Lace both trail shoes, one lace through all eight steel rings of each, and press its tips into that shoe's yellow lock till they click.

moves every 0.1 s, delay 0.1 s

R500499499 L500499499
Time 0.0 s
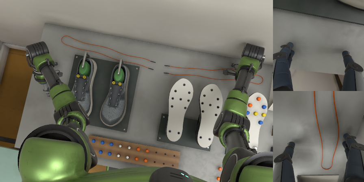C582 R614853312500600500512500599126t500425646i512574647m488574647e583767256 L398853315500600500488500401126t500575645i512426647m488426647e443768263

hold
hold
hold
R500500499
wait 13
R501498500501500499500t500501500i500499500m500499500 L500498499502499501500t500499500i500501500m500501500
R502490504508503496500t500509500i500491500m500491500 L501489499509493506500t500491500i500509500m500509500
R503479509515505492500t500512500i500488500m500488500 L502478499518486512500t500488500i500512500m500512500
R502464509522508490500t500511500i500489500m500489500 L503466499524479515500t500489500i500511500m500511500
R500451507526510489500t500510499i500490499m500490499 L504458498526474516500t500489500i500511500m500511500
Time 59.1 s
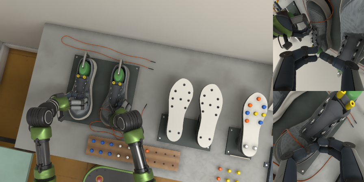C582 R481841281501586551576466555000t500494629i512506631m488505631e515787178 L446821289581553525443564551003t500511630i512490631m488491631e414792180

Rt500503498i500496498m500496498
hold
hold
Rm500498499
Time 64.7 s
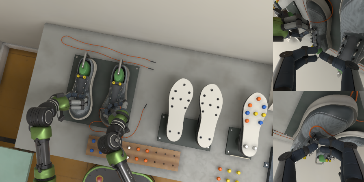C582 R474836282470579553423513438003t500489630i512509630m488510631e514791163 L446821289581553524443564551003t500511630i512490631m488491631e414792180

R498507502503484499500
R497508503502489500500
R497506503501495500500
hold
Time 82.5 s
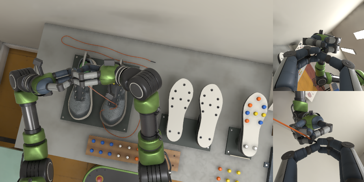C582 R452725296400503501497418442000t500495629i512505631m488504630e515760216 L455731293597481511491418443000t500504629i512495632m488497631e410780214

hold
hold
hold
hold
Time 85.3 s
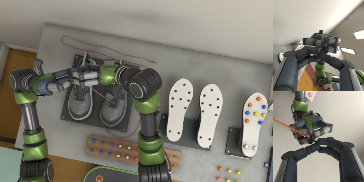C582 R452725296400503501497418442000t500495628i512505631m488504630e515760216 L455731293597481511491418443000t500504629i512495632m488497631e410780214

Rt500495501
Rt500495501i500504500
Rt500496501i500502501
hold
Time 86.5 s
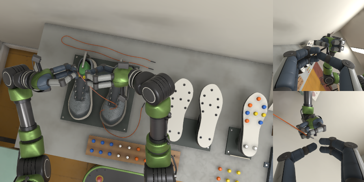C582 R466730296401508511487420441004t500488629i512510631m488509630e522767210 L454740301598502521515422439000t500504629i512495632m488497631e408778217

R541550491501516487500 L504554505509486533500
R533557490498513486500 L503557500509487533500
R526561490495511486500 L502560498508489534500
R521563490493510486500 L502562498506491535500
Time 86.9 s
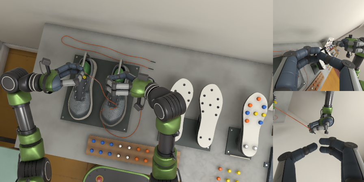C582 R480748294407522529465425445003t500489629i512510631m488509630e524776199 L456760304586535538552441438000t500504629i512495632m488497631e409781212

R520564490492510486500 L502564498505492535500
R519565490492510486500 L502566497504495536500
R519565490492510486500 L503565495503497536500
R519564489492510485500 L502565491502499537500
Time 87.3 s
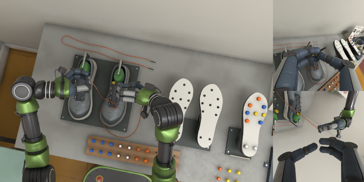C582 R487770292416540537447428456003t500489629i512510631m488509630e524782189 L456783304561563547575471441000t500504629i512495632m488497631e413784207

R519564490492509485500 L502564488501501537500
R518563490493509486500 L501563484501502537500
R517561491493509486500 L501562481500504536500
R516554491494508488500 L501560479499505536500
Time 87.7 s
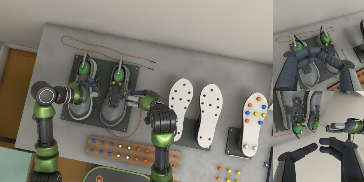C582 R494793289428557541431435469003t500489629i512510631m488509630e523786181 L456806300530583547580506440000t500504629i512495632m488497631e419786201

R514547492494508489500 L502558479497507535500
R511539493495506491500 L506554480496507530500
R509531495496505492500 L511549483496507523500
R506520497 L515539488498504514500
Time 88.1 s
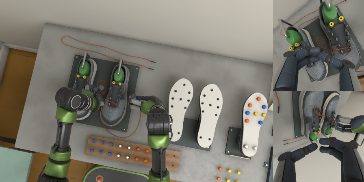C582 R499809287440568543421443480003t500489629i512510631m488509630e522788177 L456826293499590543567532433000t500504629i512495632m488497631e424787199

R503510498 L516530492499502507500
L513518495
hold
hold
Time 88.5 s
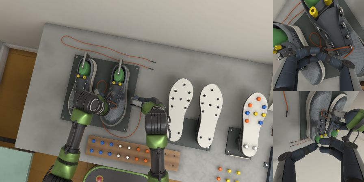C582 R500813286443570543419445482003t500489629i512510631m488509630e522788176 L461836291492591542562537431000t500504629i512495632m488497631e426787198

hold
hold
hold
hold
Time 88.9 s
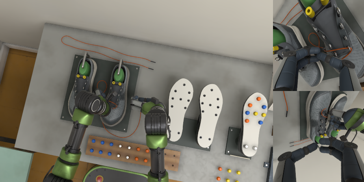C582 R500813286443570543419445482003t500489629i512510631m488509630e522788176 L462837291492591541562537431000t500504629i512495632m488497631e426787198

R499499499 L499499500
hold
hold
R499499500
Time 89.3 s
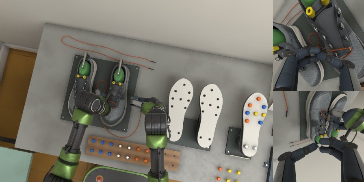C582 R500813286443570543419445482003t500489629i512510631m488509630e522788176 L461837291492591541562537431000t500504629i512495632m488497631e426787198

hold
hold
L500499498501502496500
L501500497502503493500
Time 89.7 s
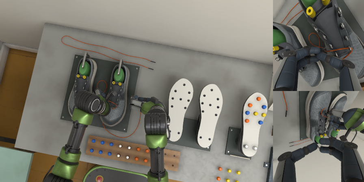C582 R500813286443570543419445482003t500489629i512510631m488509630e522788176 L461837291492591541562537431000t500504629i512495632m488497631e426787198

L503500496502503494500
L506500497
L508499497501501499500
L508499497
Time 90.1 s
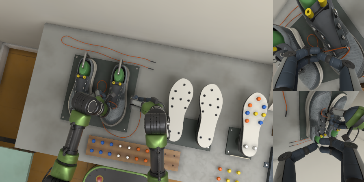C582 R500813286443570543419445482003t500489629i512510631m488509630e522788176 L463837290499590543562534430000t500504629i512495632m488497631e425788196

L505499498
hold
hold
hold
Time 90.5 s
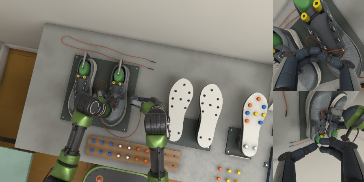C582 R500813286443570543419445482003t500489629i512510631m488509630e522788176 L465837290499590544562535430000t500504629i512495632m488497631e426788196

hold
L502500499499500494500
L504501498499500489500
L505501498498499485500
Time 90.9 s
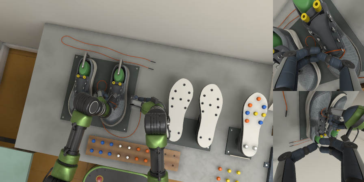C582 R500813286443570543419445482003t500489629i512510631m488509630e522788176 L465837290504590543564531429000t500504629i512495632m488497631e425788196

L505501498498499483500
L505500498499499482500
L504500498499499482500
L503499498500499487500
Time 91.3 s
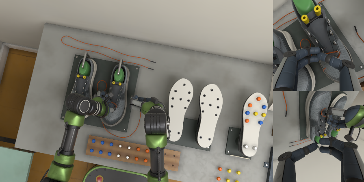C582 R500813286443570543419445482003t500489629i512510631m488509630e522788176 L467837289522588542569516430000t500504629i512495632m488497631e422789194

hold
L502499499t500500499i500502498m500500499
Lt500504500i500498498m500497499
Lt500506500i500495498m500494499
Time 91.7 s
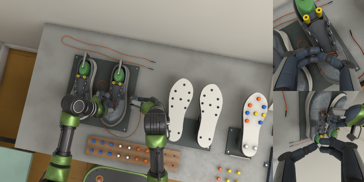C582 R499813287443570543419445482003t500489629i512510631m488509630e522788176 L468838289527587542571512430000t500504629i512495632m488496631e421789193

Lt500507501i500495499m500495500
Lt500507502
Lt500507502
hold
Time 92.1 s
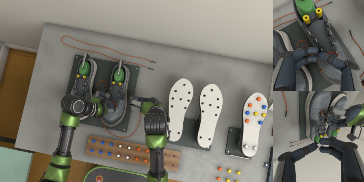C582 R500813286443570543419445482003t500489629i512510631m488509630e522788176 L468837289527586542571512430001t500509628i512490631m488491631e421789193

Lt500506503
hold
L501499499
L499492495501501501500t500504503
L497484491504502502500
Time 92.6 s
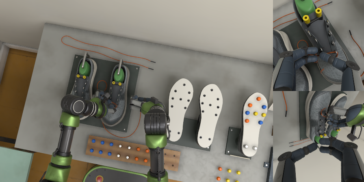C582 R500813286443570543419445482003t500489629i512510631m488509630e522788176 L468837289527586542571512430003t500511629i512490631m488491631e421789193

L497483489515509505500
L498487490529516509500t500499500
L500494493538523512500t500497499
L501497496540527515500
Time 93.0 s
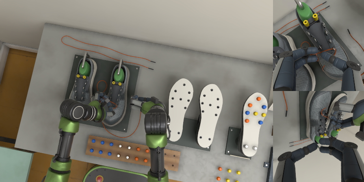C582 R500813286443570543419445482003t500489629i512510631m488509630e522788176 L467832287528578556561531427006t500514631i512490631m488491631e419792183

R500500499 L501499498539530519500
L501500498537531521500t500499499
L502500498536532523500t500499499
L502500498534532524500
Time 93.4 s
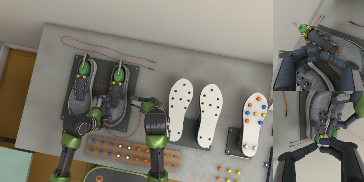C582 R500813286443570543419445482003t500489629i512510631m488509630e522788176 L467831287536555575523573436004t500511630i512490631m488491631e417793172

L502499499532532526500
L501499499530532528500
L501499500529532530500
L501499500528532531500
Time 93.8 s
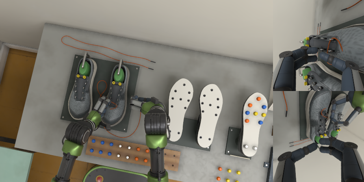C582 R500813286443570543419445482003t500489629i512510631m488509630e522788176 L468831287551540576477592468003t500511629i512490631m488491631e416794168

L502499500527532532500
L502498500525532533500
L502498500524531535500
L502498500523531536500
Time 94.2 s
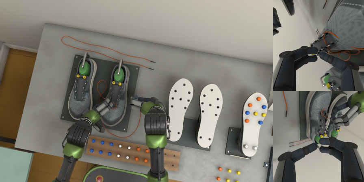C582 R500813286443570543419445482003t500489629i512510631m488509630e522788176 L469831287564540566439578512003t500511629i512490631m488491631e415794167

L502497500523530536500
L502497500522530537500
L502497500522529538500
L503497500521528538500
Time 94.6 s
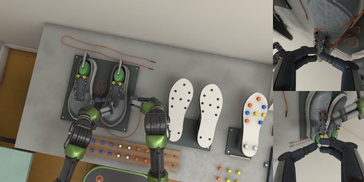C582 R500813286443570543419445482003t500489629i512510631m488509630e522788176 L470830287565554554425538553003t500511629i512490631m488491631e415794167

L505500502518523533500
L506502503514518527500
L505503502508511517500
hold
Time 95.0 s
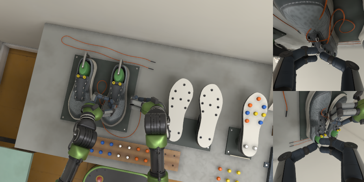C582 R500813286443570543419445482003t500489629i512510631m488509630e522788176 L471831288556567549435498576003t500511629i512490631m488491631e416794168

hold
hold
hold
L495493495500500499500
L490488491499498497500
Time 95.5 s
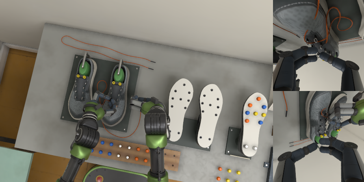C582 R500813286443570543419445482003t500489629i512510631m488509630e522788176 L472831288554569549438494578003t500511629i512490631m488491631e416794168

L488488490493491487500
L489492492486483476500
L492498496480476467500
L495502499477473465500
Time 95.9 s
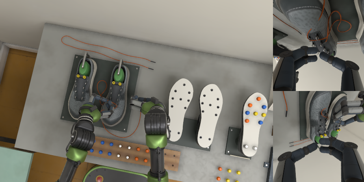C582 R500813286443570543419445482003t500489629i512510631m488509630e522788176 L468828285560563549429513569003t500511629i512490631m488491631e415794165

L496503501476472465500
L497504501476472466500
L497504500475471467500
L498504499474470468500
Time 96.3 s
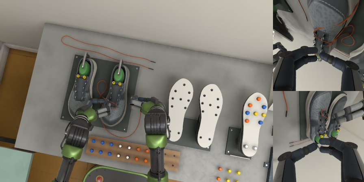C582 R500814286443570543419445482003t500489629i512510631m488509630e522788176 L467829285567550555427559534003t500511629i512490631m488491631e415794167

L498503500473470470500
L498503500472470471500
L498503501471470472500
L498504500470470474500
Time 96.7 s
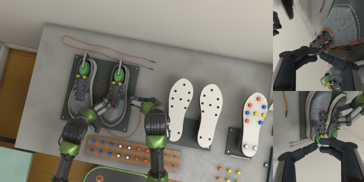C582 R500813286443570543419445482003t500489629i512510631m488509630e522788176 L466830286562545564451586488003t500511629i512490631m488491631e416794170

L498503501468470475500
L498502501466471477500
L497502501464471479500
L498502502463472482500
